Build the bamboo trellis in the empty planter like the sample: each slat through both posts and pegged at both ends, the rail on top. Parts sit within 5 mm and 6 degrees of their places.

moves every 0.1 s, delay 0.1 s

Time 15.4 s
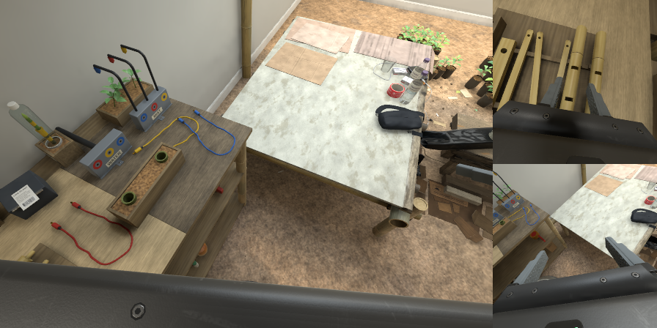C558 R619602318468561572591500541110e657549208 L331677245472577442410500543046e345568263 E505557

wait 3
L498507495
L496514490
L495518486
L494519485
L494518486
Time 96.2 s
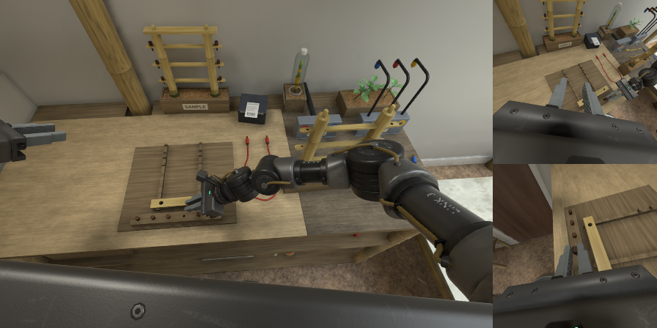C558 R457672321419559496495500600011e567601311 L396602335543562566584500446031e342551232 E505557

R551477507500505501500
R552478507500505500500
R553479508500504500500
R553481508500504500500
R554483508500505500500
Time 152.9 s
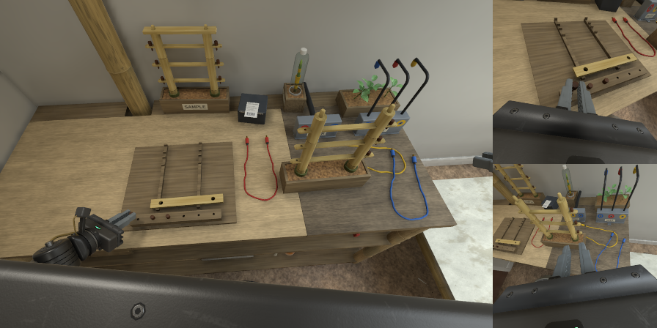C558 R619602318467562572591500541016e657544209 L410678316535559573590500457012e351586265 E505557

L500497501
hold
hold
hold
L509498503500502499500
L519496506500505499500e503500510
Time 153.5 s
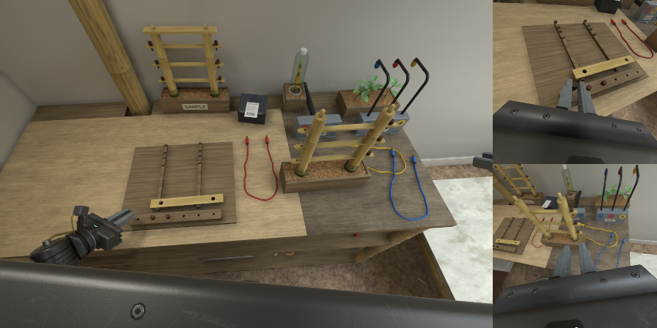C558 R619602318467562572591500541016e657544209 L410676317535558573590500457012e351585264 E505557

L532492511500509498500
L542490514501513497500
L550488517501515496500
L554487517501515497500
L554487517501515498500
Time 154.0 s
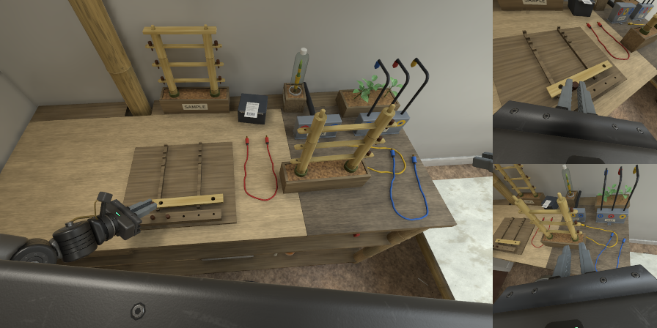C558 R619602318467562572591500541016e657544209 L430672323551555565580497440012e353586271 E505557

L553487517501515498500e516502532
L553487517500515498500e518501534
L552488518500515499500e520501534
L553488517500515499500e523501535
L553487517501515500500
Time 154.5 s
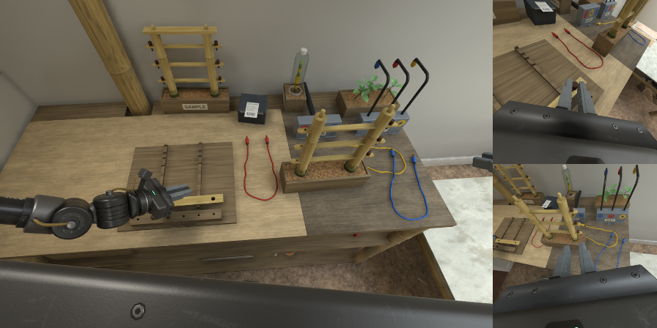C558 R619602318468562572591500541016e657544209 L458665333569553550561496421012e362588287 E505557

L551488517501514500500
L552488517501513501500
L551488517500513501500
L552487517500513502500e539491539
L551488516500513502500e542489538
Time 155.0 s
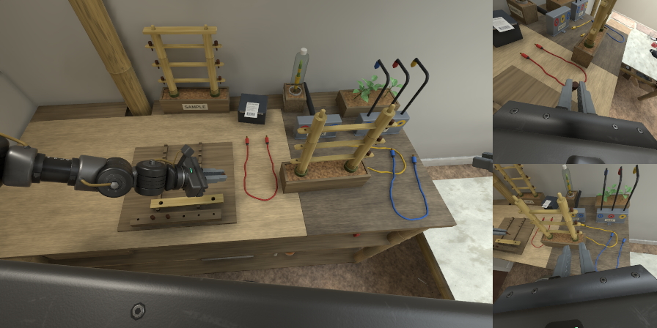C558 R619602318468562572591500541016e657544209 L485659342578553532540497408012e377588306 E505557

L551488516501513503500
L551488517501513503500
L551488517500512503500
L549489516500511503500
L546491514500509503500
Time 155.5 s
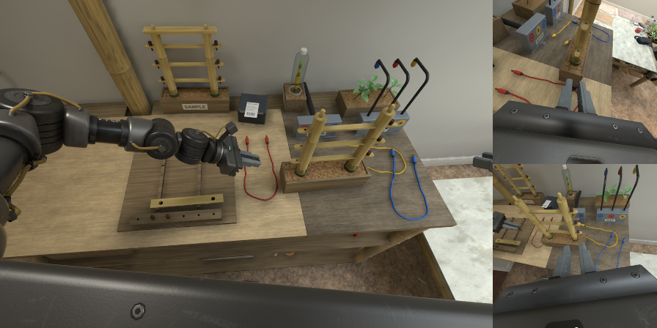C558 R619602318468562572591500541016e657544209 L511653350581557514518499402012e400582323 E505557

L542495510500506502500
L535499507500503501500
L526502503
L518502502
L508501501
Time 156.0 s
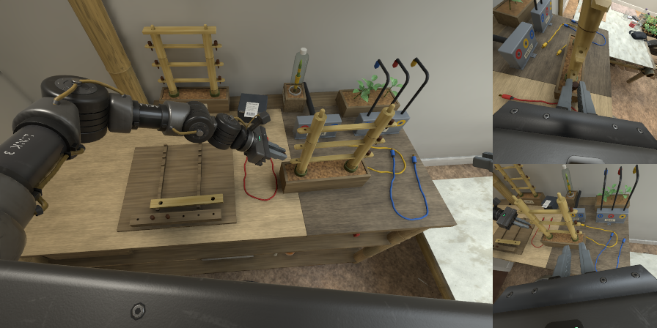C558 R619602318467562572591500541016e657544209 L530652355581559508510499401012e420580330 E505557

L502500500
hold
hold
hold
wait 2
L506500501
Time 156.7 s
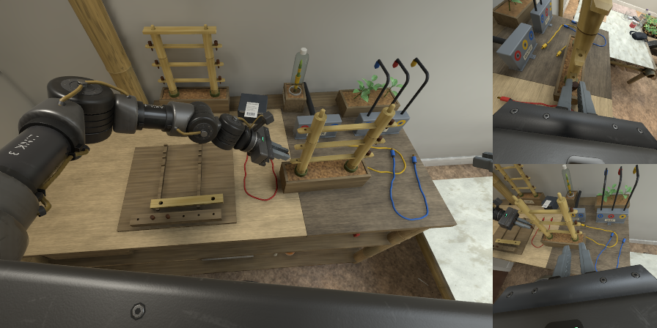C558 R619602318467562572591500541016e657544209 L531652355581559508511499401012e423581330 E505557

L513501502500500501500
L518501502
L519501503
L515500502
L511500501
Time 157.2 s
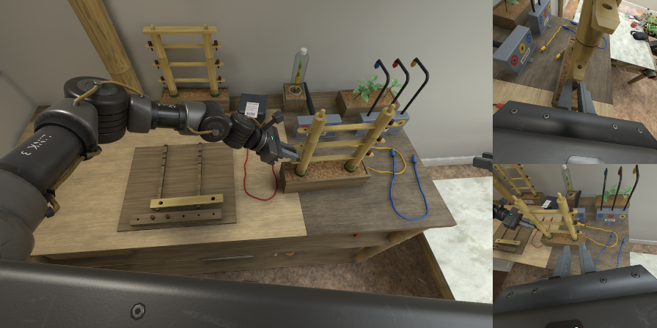C558 R619602318467562572591500541016e657544209 L538652356580559508510499401012e429581331 E505557

L505502501
L503504500
L501507500
L500509500
L499511500
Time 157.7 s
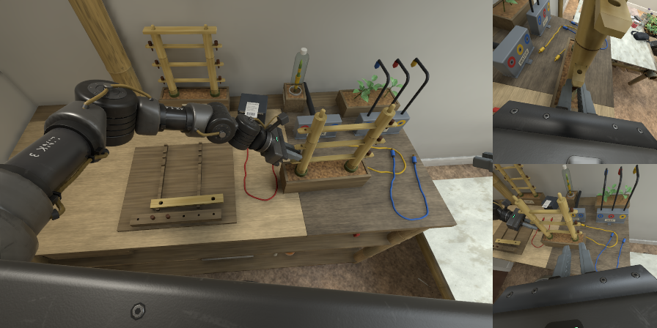C558 R619602318467562572591500541016e657544209 L541654356580559508510500401012e433583330 E505557

L498516499500500501500
L499519499
L499519500
L499515500
L499510499
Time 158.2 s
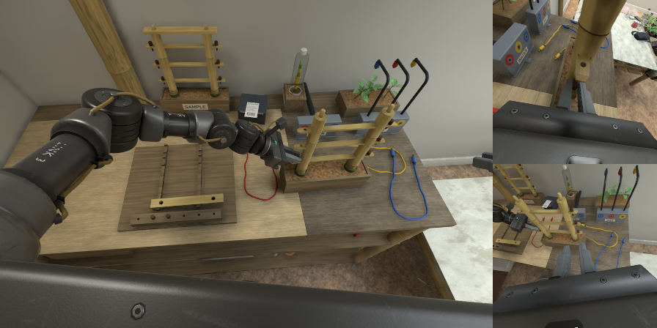C558 R619602318468562572591500541016e658544209 L541659357581558509510500401012e434586329 E505557

R500500501 L499505499
L499501499
hold
hold
hold
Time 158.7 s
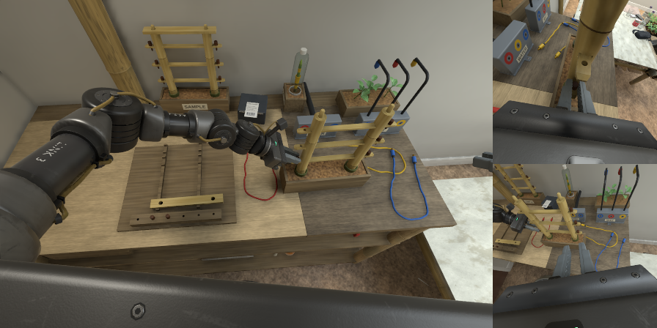C558 R619602318467562572591500541016e657544209 L541659356580559508511500401012e434586329 E505557

hold
hold
L499501500500500500517
hold
hold
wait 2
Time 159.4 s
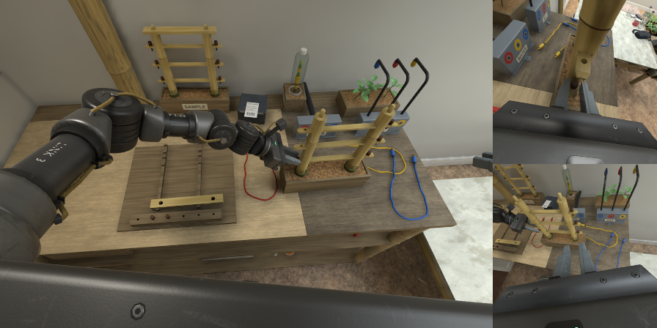C558 R619602318467562572591500541016e657544209 L541660356580559508511500401027e434587329 E505557

hold
L498499499e500495502
L490498499e492493502
L480496498e481494502
L469494497e469493501
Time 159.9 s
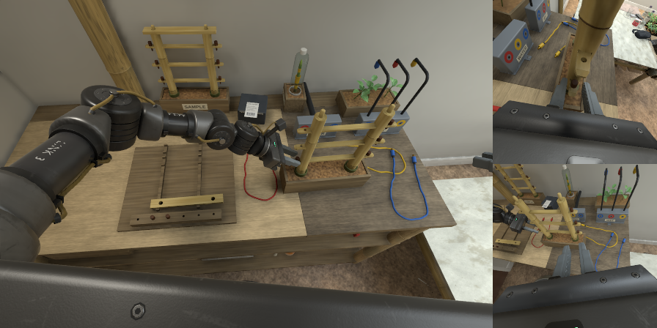C558 R619602318467562572591500541016e657544209 L539659356580559508510500401029e433585329 E505557

L461493496e462492499
L457494493500498500500
L455498489500495500500
L452503483500491500500
L450506478500487500500
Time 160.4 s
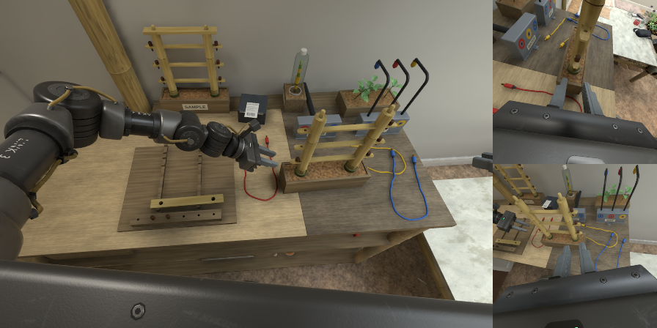C558 R619602318467562572591500541016e657544209 L520657353580559511514500401029e414582328 E505557

L448508476500486500500
L449508476500486499500
L449508476500486499500
L448509476500485500500e455508466
L448509476500485500500e458507464
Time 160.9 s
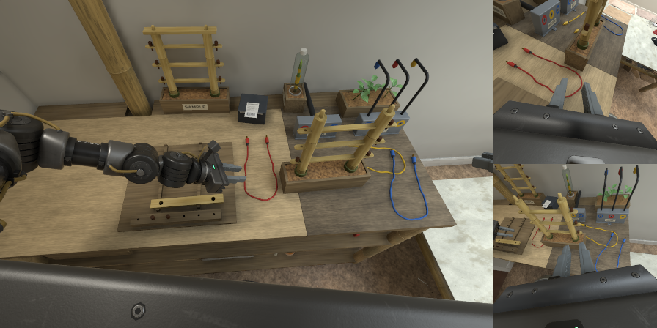C558 R619602318467562572591500541016e658544209 L494661341575559530537500407029e387587314 E505557

L449508476500485500500e461507461
L448508476500486500500e464506459
L447508476500486500500e466505457
L448508477500485499500e470504457
L447509476500485499500e473502457
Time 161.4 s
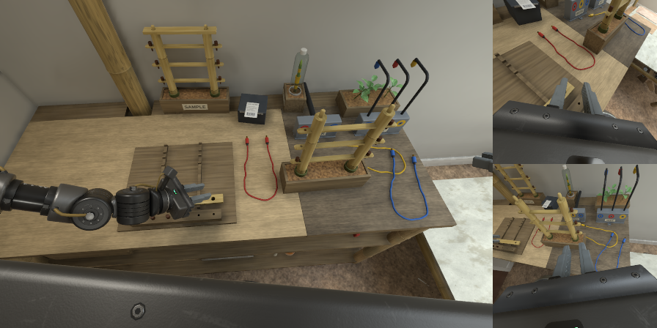C558 R619602318467562572591500541016e657544209 L467664328564559549560500420029e367590294 E505557

L447509476501485500500e477500460
L447509475501485500500e480499462
L448508476501486500500e483497466
L447508476500485500500
L447508476500485500500
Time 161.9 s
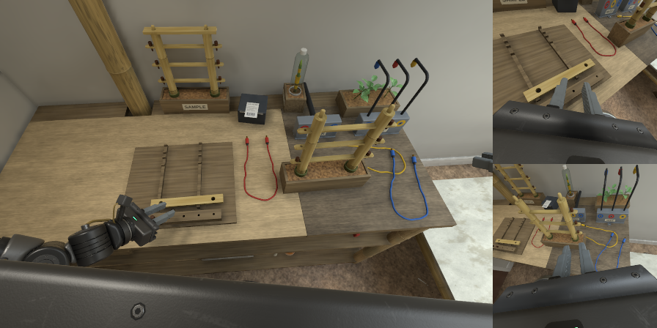C558 R619602318467562572591500541016e657544209 L439669315549559564579500439029e355589273 E505557

L450510477500486500500
L464517486501490500500
L479523495501493500500
L493523502
L499517504
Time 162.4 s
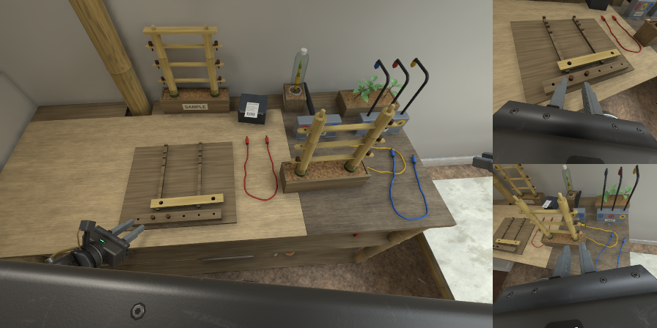C558 R619602318467562572591500541016e658544209 L418676307535558573590500456029e353590263 E505557

L502509504
L501503501
hold
hold
hold
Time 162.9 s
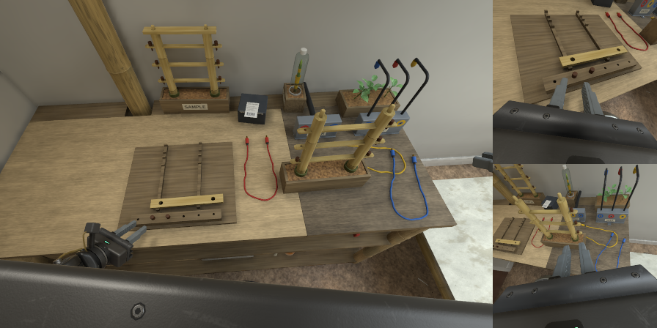C558 R619602318467562572591500541016e657544209 L418681308535558573590500457029e354594263 E505557

hold
hold
hold
L502504505
L505508510
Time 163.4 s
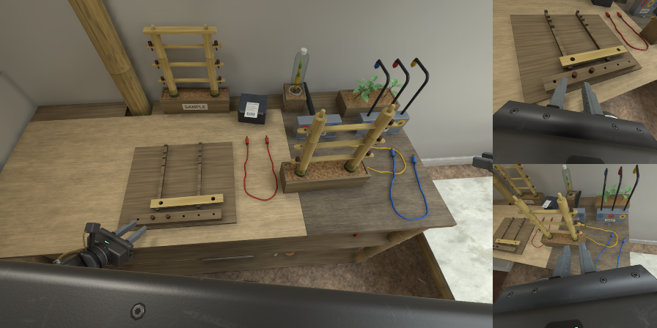C558 R619602318467562572591500541016e657544209 L418681308535559573590500457029e354594263 E505557

L507511514e508508512
L507511514
L507511513
L505510513
L505509511
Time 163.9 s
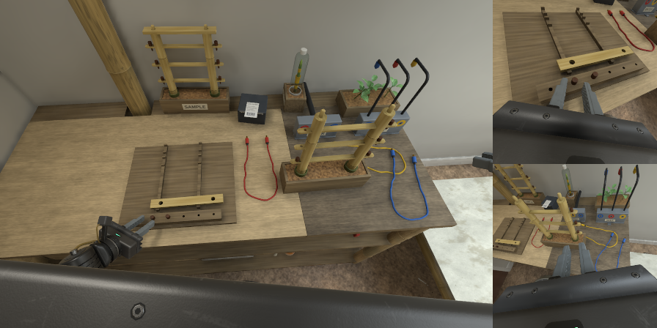C558 R619602318467562572591500541016e657544209 L421686314535558573590500457029e358598268 E505557

L504507509
L503504505
hold
hold
L500500500499500500471
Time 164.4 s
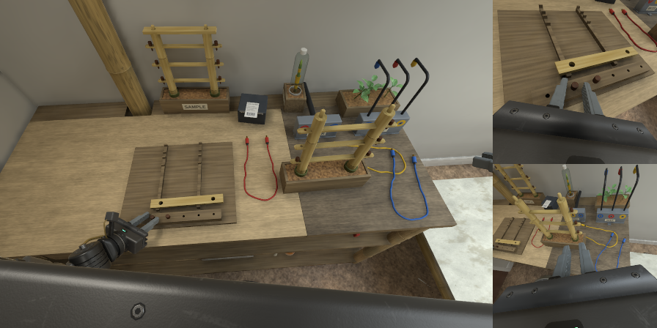C558 R619602318467562572591500541016e657544209 L423689318535558573590500457029e360600270 E505557

hold
hold
hold
L500498500
L500492499
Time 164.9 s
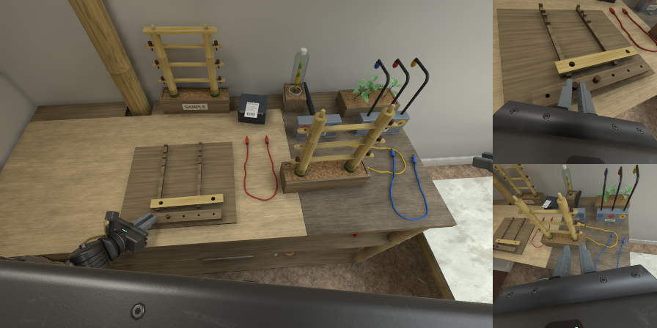C558 R619602318467562572591500541016e657544209 L423689318535559573590500457012e360600270 E505557

L500485499
L500478500
L499475500
L500478500
L500484500
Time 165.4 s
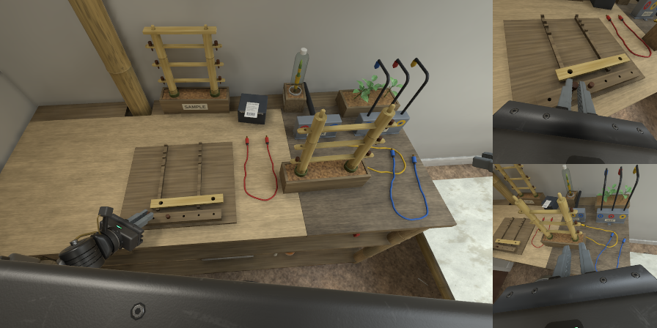C558 R619602318467562572591500541016e657544209 L423679317534559573590500457012e356594269 E505557

L500492500
L500497500
hold
hold
L509496504501503499500
L519491507501506498500
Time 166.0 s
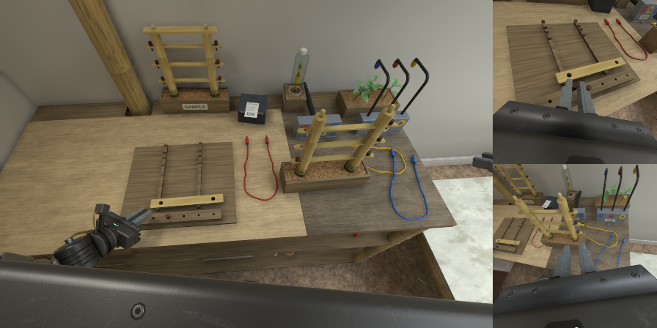C558 R619602318467562572591500541016e657544209 L423676318535559573590500457012e355591268 E505557

L532485512502510496500e504496516
L543481516502514495500
L550478518502517495500
L552476519502518495500
L553476519502518495500
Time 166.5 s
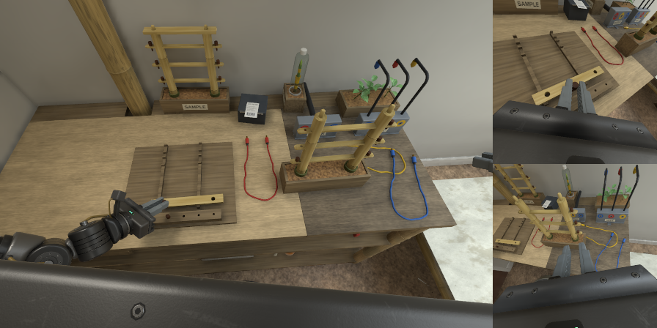C558 R619602318467562572591500541016e657544209 L440669324552554567580496441012e357590276 E505557

L552476518502517497500
L552476518502517498500e518493536
L552476518502517499500e521490539
L551477519501516500500e524488540
L551477518501515500500e528488540
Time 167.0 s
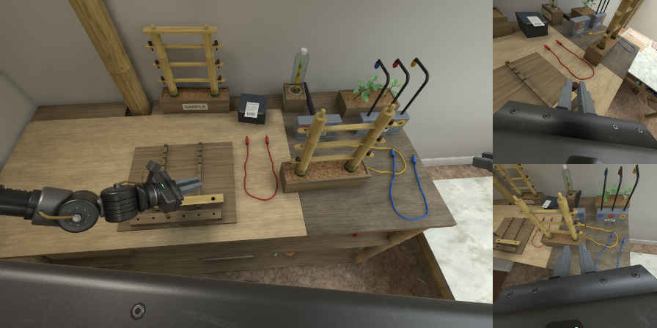C558 R619602318467562572591500541016e657544209 L467656334572548549558495419012e365587293 E505557

L550478518501515501500
L549477518501515502500
L549477518500514503500
L550477518500514504500
L550478518500513505500
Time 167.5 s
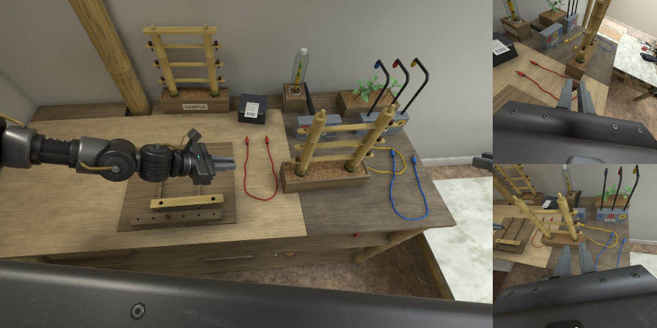C558 R619602318468562572591500541016e657544209 L493645343582549529535498406012e382580313 E505557

L549478518500512505500
L547479517500512506500e550472530
L545481517501511506500e552473526
L542488512501507504500e546484518
L537496507e538496511
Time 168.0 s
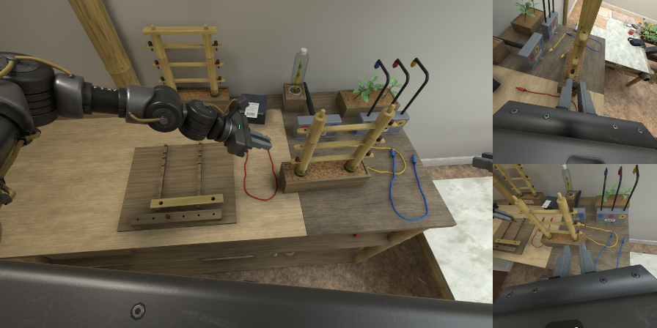C558 R619602318468562572591500541016e657544209 L518634353581557511513500401012e406567330 E505557

L528501504e528502506
L518502502500500500500e518502503
L509501501e509502501
hold
hold
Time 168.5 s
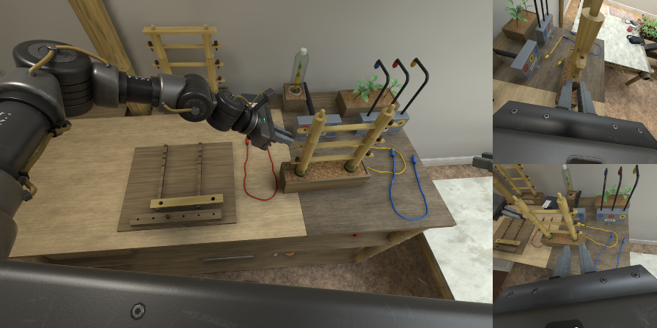C558 R619602318467562572591500541016e657544209 L531633355581559509511500401012e420566333 E505557

hold
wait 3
L506500500
L513500501500500501500
L519501502
L520501502500500501500
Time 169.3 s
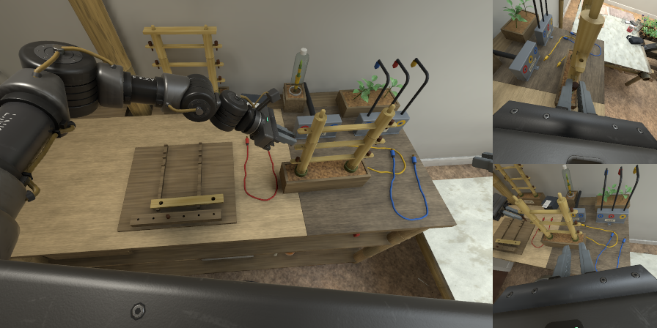C558 R619602318467562572591500541016e658544209 L534634355580559509510500401012e423567334 E505557

L516501501
L510500501
L504502501
L502504500
L501506500
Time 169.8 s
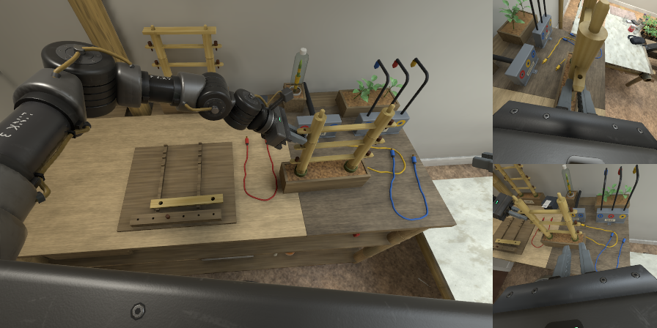C558 R619602318467562572591500541016e657544209 L541634356580560509510500401012e429568334 E505557

L501508500
L500511500
L499515499
L499517499
L499516500
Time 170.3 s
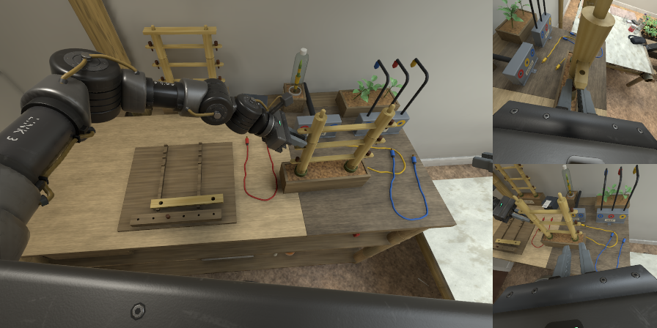C558 R619602318467562572591500541016e657544209 L541638357580559509510501401012e430571334 E505557

hold
hold
L499502500
L500499500
L500499500
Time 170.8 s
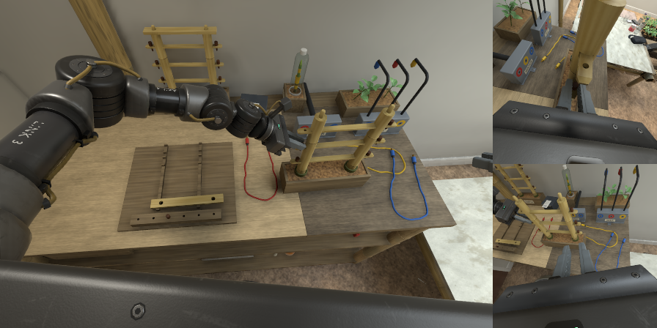C558 R619602318467562572591500541016e657544209 L541641357580559509510501401012e431573334 E505557

L500499500
L498499500
L497499499
hold
hold
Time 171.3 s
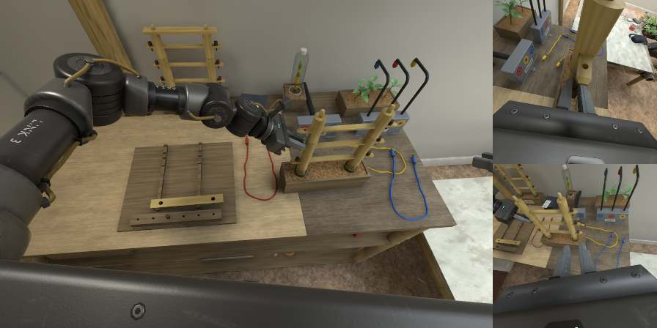C558 R619602318467562572591500541016e657544209 L541640356580560509510500401012e430572334 E505557

L500501501
L500502501
hold
hold
hold
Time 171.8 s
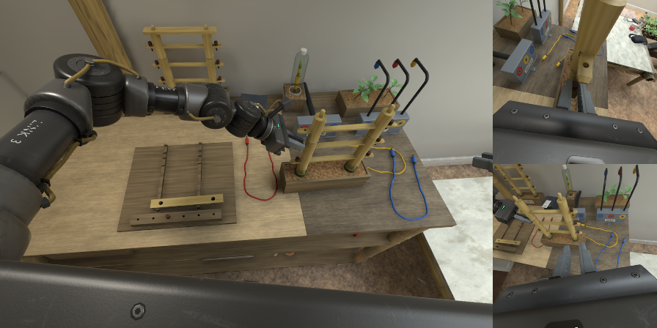C558 R619602318467562572591500541016e657544209 L541641356580559509510500401012e430572333 E505557

L500501500500500500517
hold
hold
L500499499
hold
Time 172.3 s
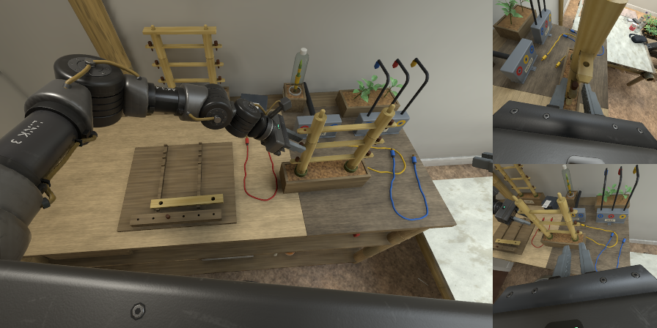C558 R619602318467562572591500541016e657544209 L541641356580559509510500401029e430573333 E505557

L494498499
L486497499
L475496498
L466494497
L460494495500499500500
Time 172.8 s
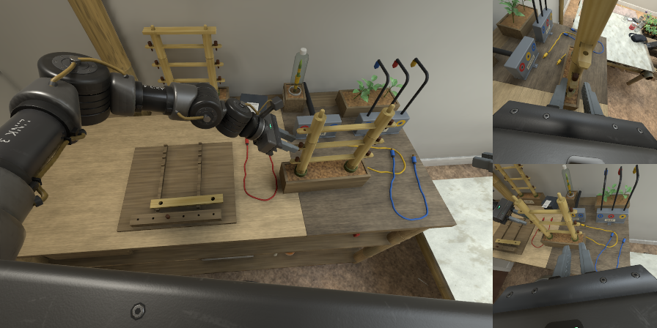C558 R619602318467562572591500541016e657544209 L533640355580560509511501401029e425571333 E505557

L458496492500498500500
L457503487500494500500e457499489
L457511481500489500500e457507485
L455517477499486500500
L454518476500485499500
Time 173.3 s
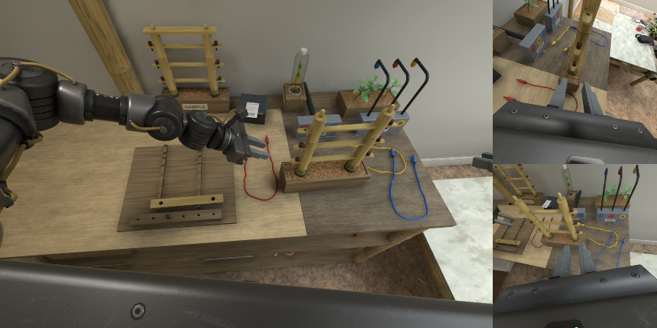C558 R619602318467562572591500541016e657544209 L512641349578560518522501402029e404570328 E505557

L453518476500485499500
L452518475500485500500
L453518476500485500500
L454518477500485500500e464519464
L454518476500485500500e466518461
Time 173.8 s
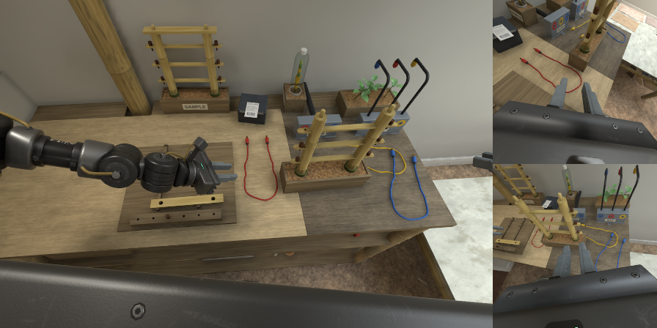C558 R619602318467562572591500541016e658544209 L488650336571559538547500412029e382581313 E505557

L453518476500485500500e468518458
L453518476500485499500e470519455
L452518475501485499500e473517455
L453518476501485500500
L453518476500485500500
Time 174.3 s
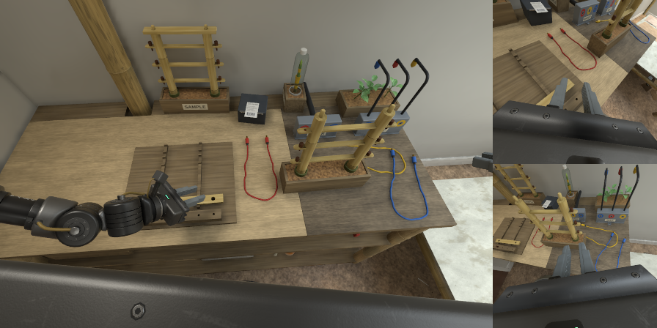C558 R619602318467562572591500541016e658544209 L463660324559559556569500428029e366590291 E505557

L453518476500485500500
L453517476501485500500
L452518475501485500500
L453518476501485500500
L463521483500488500500e498508482
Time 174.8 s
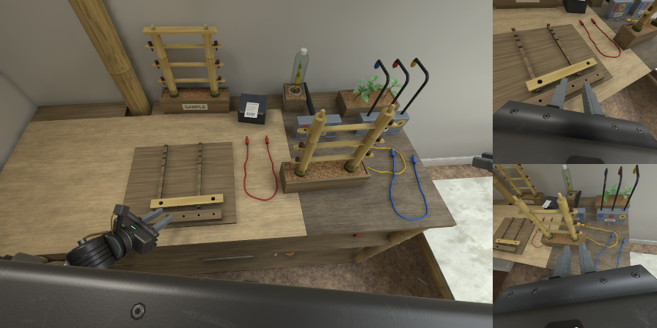C558 R619602318467562572591500541016e657544209 L438669311542559569585500448029e357595271 E505557

L477526493500492500500e505512494
L491526502500496500500
L499521504500498500500
L502512504
hold
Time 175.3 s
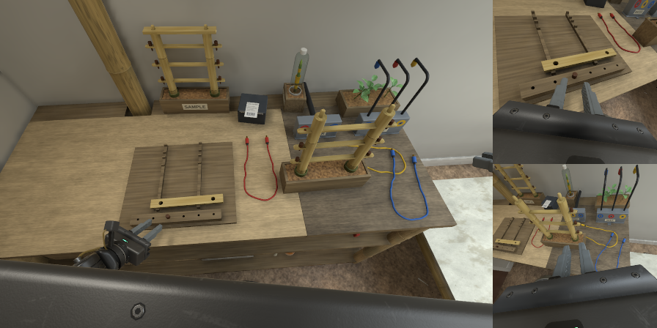C558 R619602318467562572591500541016e657544209 L430680308535558573590500457029e359600266 E505557

hold
hold
L500500500
hold
hold
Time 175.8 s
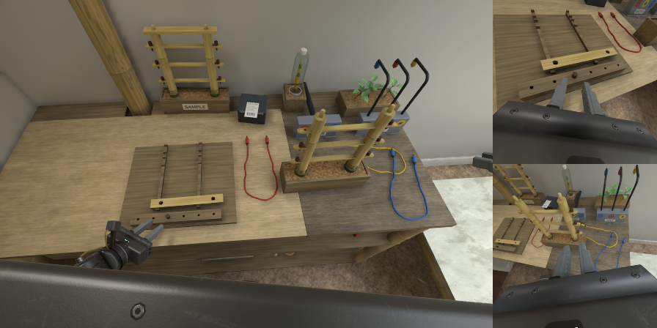C558 R619602318467562572591500541016e657544209 L430681309535559573590500457029e360601267 E505557

hold
L502504505
L505508510
L506510513
L506511514
L507511513
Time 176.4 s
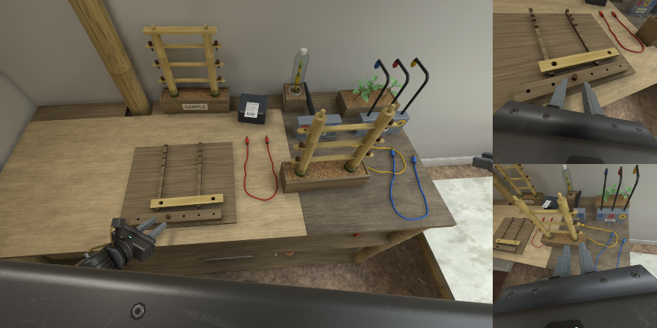C558 R619602318467562572591500541016e657544209 L432683312535558573590500457029e362603268 E505557

L506510512
L506509511
L504507509
L502504505
L501501502
